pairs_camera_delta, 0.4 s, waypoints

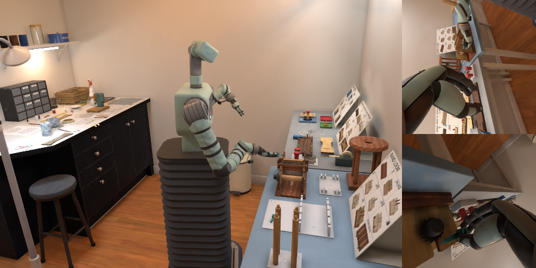R 426 115 1806, 95 5 -32, 31 19 93, 8, tips 12 28 105, 20 49 105, 5 48 105. L 272 -139 2171, 57 73 38, -26 -28 92, 23, tips 13 -22 105, 20 -57 106, 6 -57 105. Base. Camera 818, -6 -94 -33

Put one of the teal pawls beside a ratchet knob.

R: position x=+6 y=+1 z=-4 rotation rx=-3.4 ry=-1.7 rz=-2.4 grip=-8 thumb thumb_x=+0 thumb_y=+7 thumb_z=-2 index index_x=-1 index_y=-2 index_z=-1 middle middle_x=+0 middle_y=-6 middle_z=-3 | L: position x=+1 y=+0 z=+0 rotation rx=+0.2 ry=+0.3 rz=-0.2 grip=+1 thumb thumb_x=+0 thumb_y=+0 thumb_z=+0 index index_x=+0 index_y=+0 index_z=+0 middle middle_x=+0 middle_y=+0 middle_z=+0 | base forward=+1 left=+0 turn_left=+0.0
